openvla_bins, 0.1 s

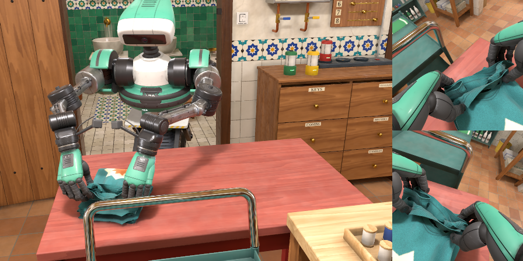R -309 180 1127, 30 76 58, 0 61 -79, 12, tips 15 34 124, 21 61 125, 4 61 126, -12 60 121, -28 61 109. L -191 185 1116, -21 74 64, 18 -61 77, 15, tips 15 -32 124, 21 -62 125, 4 -62 125, -13 -61 121, -28 -63 109. Base. Camera 644, -1 -93 -36

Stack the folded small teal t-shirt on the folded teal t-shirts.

128 129 127 124 129 128 57 128 127 128 128 129 128 128 129 128 128 129 128 128 130 128 128 128 127 124 128 128 58 128 128 128 128 128 128 128 128 128 128 127 128 128 126 128 128 128 128
